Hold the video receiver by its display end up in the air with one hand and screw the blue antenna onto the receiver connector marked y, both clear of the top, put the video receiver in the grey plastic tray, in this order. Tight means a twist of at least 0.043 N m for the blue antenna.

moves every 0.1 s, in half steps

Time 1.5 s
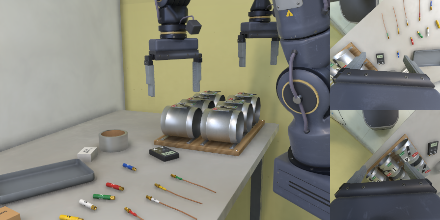C512 R572525513500600500409500460110e648455495 L505535452500600500409500459110e545444393

R502498499 L502498499500500500460
L496504500501498502460
L488514502503494503460
L474532505506490504460
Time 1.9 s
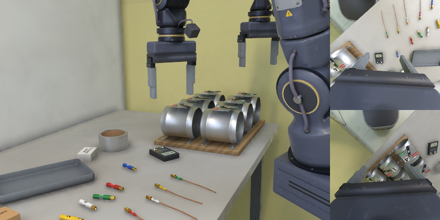C512 R572525513500600500409500460110e648455495 L503537453499600501410500457081e545444394

L457550510509484507460
L443564513512480510460
L438568512513478512472
L435570514513476512500
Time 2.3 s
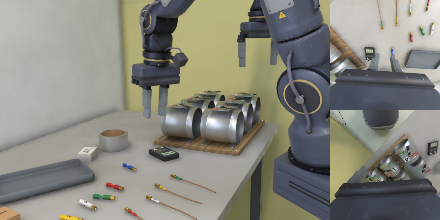C512 R572525513500600500409500460110e648455495 L490552456491599509417498444032e538446402

L435572516515476511500
L439572514514478510500
L445568512514480508500
L458562507511486507500
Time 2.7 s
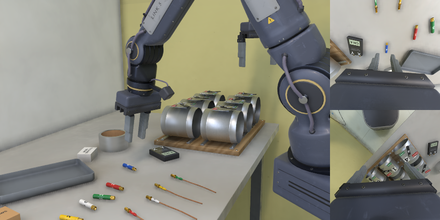C512 R572525513500600500409500460110e648455495 L478567459484597516427499431032e527451411

L476554505508492505500
L488542502
L498528501
L502512499
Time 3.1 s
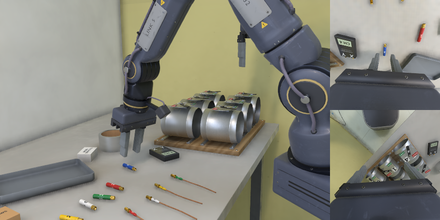C512 R572525513500600500409500460110e648455495 L475576459482597518429500430032e521456416

hold
L502498499
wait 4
L504496499
hold
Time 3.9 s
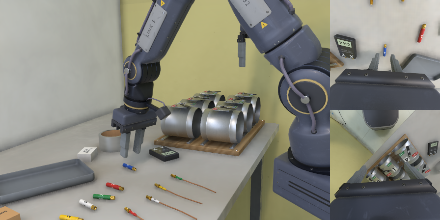C512 R572525513500600500409500460110e648455495 L475576459482597518429500430032e520456416

hold
L502498499500498500491
L502504499
L504514499
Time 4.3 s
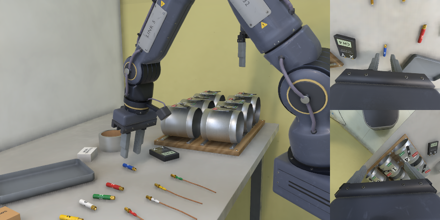C512 R572525513500600500409500460110e648455495 L475576460482597518429500429032e520456417

L504526499
L503532501
L503532501
L502526499
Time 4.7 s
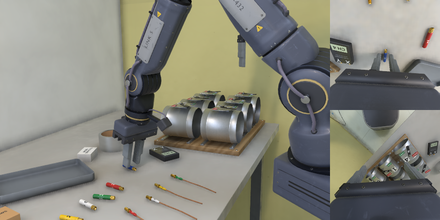C512 R572525513500600500409500460110e648455495 L475584460482597518429500429023e517460420

L501516497
L502508499
hold
hold
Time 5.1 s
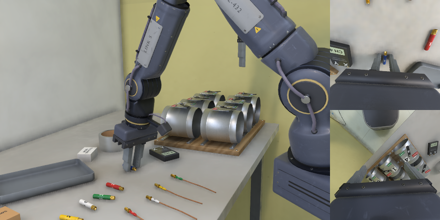C512 R572525513500600500409500460110e648455495 L475585460482597518429500429023e515461421

L502498499501500502477
hold
hold
hold
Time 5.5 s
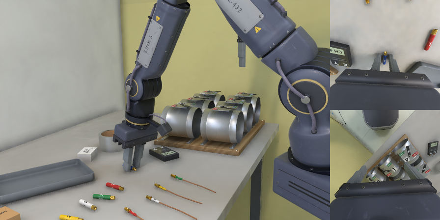C512 R572525513500600500409500460110e648455495 L475586460481596518429500429014e516461421

hold
hold
hold
hold
R496498495494500507460 L504484499
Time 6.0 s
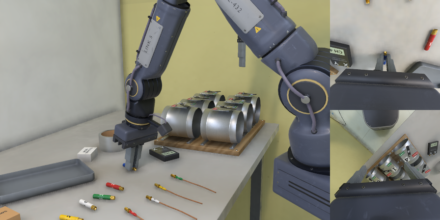C512 R572525513499600499409499460110e648455495 L475585460481597518429500429009e516461421

R486498490488500513460 L504466499
R473494485478500521460 L510444503499506496500
R460492479468498529500 L520428507500516494500
R452490475464498535500 L536420516498532488500
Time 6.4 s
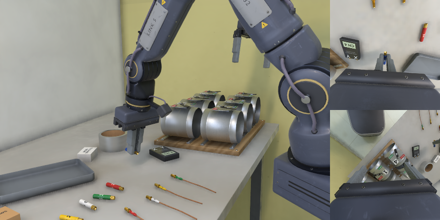C512 R565524509482597481411476461103e650458498 L478573461486597519424502435009e521456415

R452490473463498537500 L555424526497548482500
R450488474461500538460 L568426532500560478500
R450486476461500538460 L575430534504566475500
R450484476461498538460 L577430535507568474500
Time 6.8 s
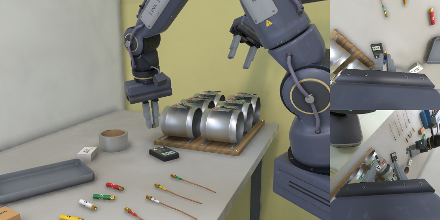C512 R553521504458579455423443472045e653464507 L492557468511597521404516475009e525452408

R451482478459498539473 L578428537512570474500
R453482477459500539500e508566555 L578428537518568474500
R455484476463500537500e503570552 L577428535521566475500
R459488475471500530500e494564541 L575428536525564476500
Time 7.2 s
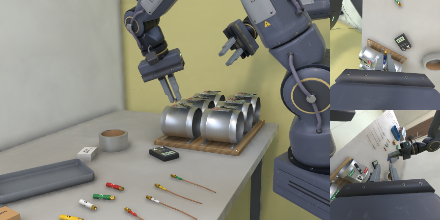C512 R542518499440549436442419492026e654477518 L509542476538590520409532526009e526452406

R460494472477500524500e485554529 L575428534529562474500
R465504468486500514500e478536517 L574428532531558475500
R471512468494500507500 L566434529532550477500
R479512472 L551450522525538482500
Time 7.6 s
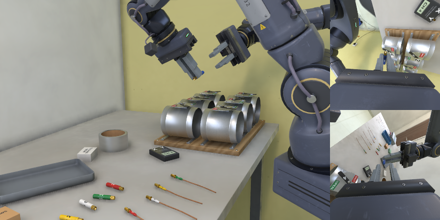C512 R535519493436537432450413499026e649486522 L523527482561577519434535567009e524453407

R487508482 L531468514517524487500
L518482508509512495500
R501500497
hold
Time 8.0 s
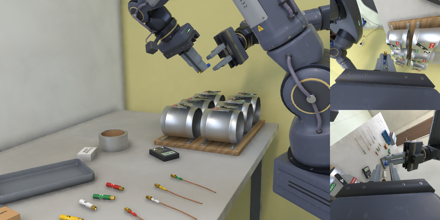C512 R533520492436537433450413499026e648486522 L526524484565574518441534574009e523454408

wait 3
R504498499
R506496498 L503500497
hold
L502500499
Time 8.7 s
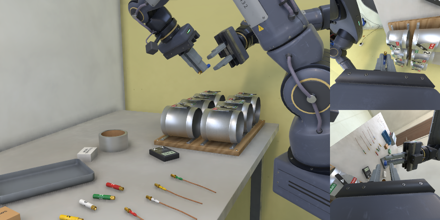C512 R534520492436537433450413499026e648486522 L526524484565574518441534574009e523454408

hold
L502498499
R501500497
R495502491
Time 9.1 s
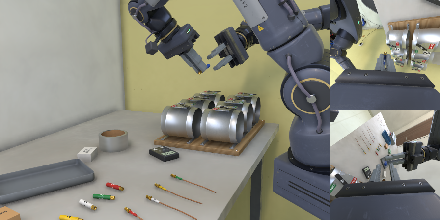C512 R533520491436537433450413499026e648486522 L526524484565574518441534574009e523454408

R487508483
R479512478
R476512477
R482508481
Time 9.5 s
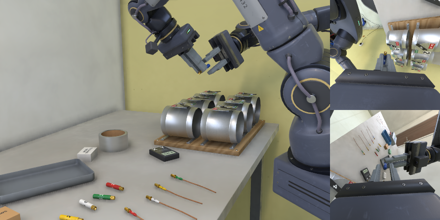C512 R528522487436537432450413499026e643487521 L526524484565574518441534574009e523454408

R493504488
R500502494
hold
hold
R502498499500500500474
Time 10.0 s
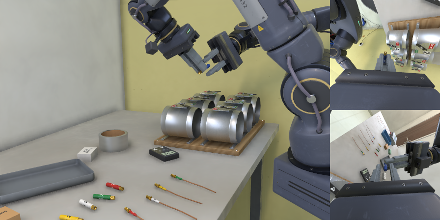C512 R528523486436537433450413499026e642488521 L526524484565574518441534574009e523454408

hold
hold
hold
hold
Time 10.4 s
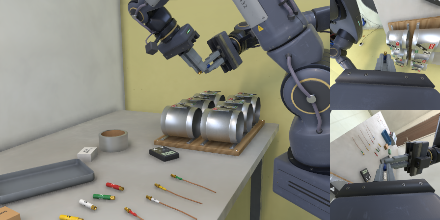C512 R527523486436537432450413500009e642488521 L526524484565574518441534574009e523454408

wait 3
L502498499502500499513
hold
L502498499500500500500
hold
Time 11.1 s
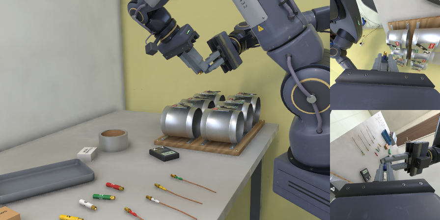C512 R528523486436537433450414499009e642488521 L526524484565573518441534574022e523454408

L504498499
hold
L500496496
L495496493
L484496487
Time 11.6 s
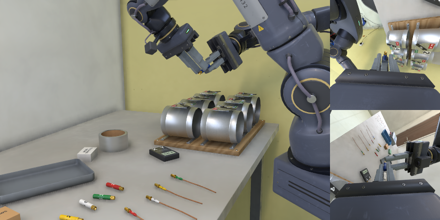C512 R528523486436537432450414500009e642488521 L525524483565574518441534574022e523454408

L474498476
L463504463500500500540
L452516452500500500540
R504498499504498505500 L446526441500500500540
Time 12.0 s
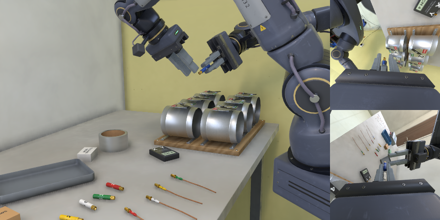C512 R528523486436537432450414500009e642488521 L517526476565573519441534574022e522454406

R502498499513494512500 L444532438501500502540
R502498499526484529500 L451536444505506507540
R503498497543474546500 L459540458511516513534
R504500499554468559500 L471544479522528526500
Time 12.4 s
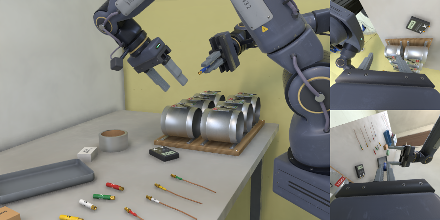C512 R527523486436538433469408477009e643490522 L505534465563575518444528578075e520456404

R504498499561464565500 L484548502533540537500
R504498499561464567500e503546518 L495548515537552546500
R503498501562462569500 L498550522536558551500
R502498499564462568500 L498550524532562552500
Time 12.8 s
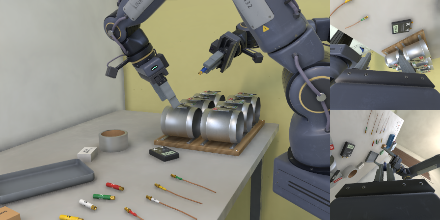C512 R528523486436537432524426437009e643499526 L503545467544587520473492596080e521455403

R502498499564462568500 L498550524529564553500
R503498497564462568500 L498548522522566554500
R504498499561464567500 L498546522518566553500
R502498499562462569500 L498548524513570553500
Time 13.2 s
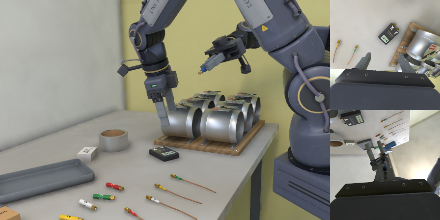C512 R528523486436537433568485428009e643507528 L502556472518596521529474592080e522454404

R502500499561462567500 L498546522507568553500
R502500499564462568500 L498546522504566550500
R504498499561464567500e493542503 L499544520499556543500
R503498497561464565500 L500546513497542533500
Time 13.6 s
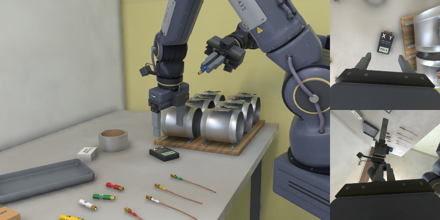C512 R528523486437537432575550457009e642516529 L501566477493598521575491566080e520456409

R502498499558466564500 L501546508498526522500
R502498499547472551500 L501536502500512511500
R503498497533480537500 L502526499
R503498497519490521500 L501514497
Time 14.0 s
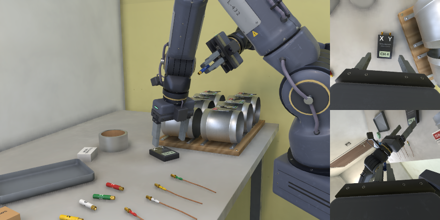C512 R527523486436537432554584496009e640522529 L501575478486597522583500555080e518459415

hold
R502500499501498502500
R502498499
hold
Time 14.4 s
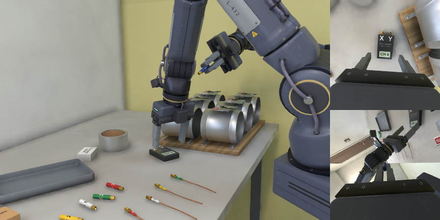C512 R527523486437537432551586499009e640522529 L501576478486597522583500555080e518459416

R504498499
hold
hold
L502506499498500501490
L502514499
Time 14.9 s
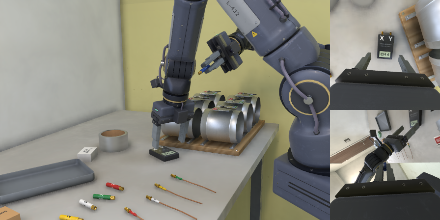C512 R528523486436537432551586499009e640522529 L501576478486597521583500555080e517459416

L501524497
L503530497
L504532499
L504526499
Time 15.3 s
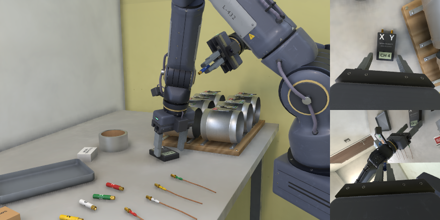C512 R528523486436537432551586499009e640522529 L501583478486597521583500555070e515462420

L502516499
L502508499
hold
hold
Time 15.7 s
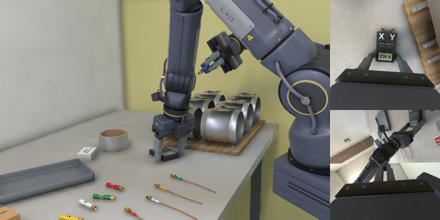C512 R528523486436537432551586499009e640522529 L501585478486597521583500555070e514463423

L502498499501500502460
L502498499501500502460
L502498499500500500460
hold
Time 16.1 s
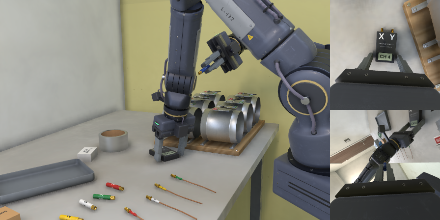C512 R528523486437537432551586499009e640522529 L501585478485597521583500555070e514463423

hold
L504498499500500500460
L504498499500500500490
L502498499500500500490
L502498499500500500490
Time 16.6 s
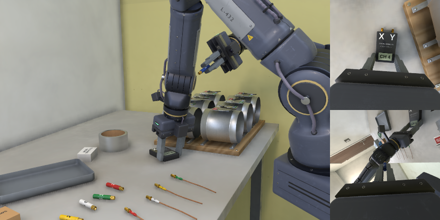C512 R528523486437537432551586499009e640522529 L501585478486597521583500555053e514463423

hold
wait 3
L502484499
R502498499503500503500 L502468499502498499500
R504498499507498506500 L503452497503486497500
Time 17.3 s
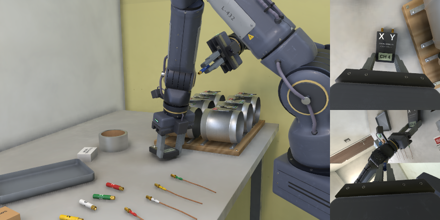C512 R527523486436537432550587500009e640522529 L501582478486597521583500556053e515462420

R504498499507496508500 L502446495505470490500
R504498499511494511500 L502450493510446481500
R502498499514492514500 L501464491512426474500
R502498499515490518500e493516498 L500472489512416470500
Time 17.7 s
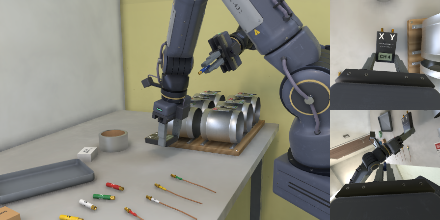C512 R528523486436537433543590509009e640523529 L501573477490597522555487582053e520457413

R502498499519488521500 L500474489511412468500
R501498497521488522500 L502474489509410467500
R503498497521488522500 L502474489506410466500
R504498499518490519500 L502474489506414464500
